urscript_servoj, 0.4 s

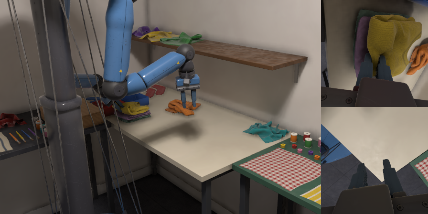R joints 20 -18 131 3 -109 -69, 315 -290 232, 8 2 -100, 76 -64 5, 32. L joints 20 -25 100 24 -45 47, 373 251 74, 57 -11 -81, 80 -15 58, 12. Torso joints 816. Base. Camera -813 -1255 766, 66 67 -34, 70 -72 -5
servoj([0.3467, -0.3143, 2.2873, 0.0461, -1.8994, -1.2018]) # right
rq_move(169) # right
servoj([0.3428, -0.4387, 1.7375, 0.4255, -0.7901, 0.8214]) # left
rq_move(223) # left
set_torso([0.816])
set_base([0.000, 0.000, 0.0000])

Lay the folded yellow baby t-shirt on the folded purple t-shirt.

servoj([0.3169, -0.4266, 1.7860, 0.2826, -0.9474, 0.9553]) # left
rq_move(167) # left
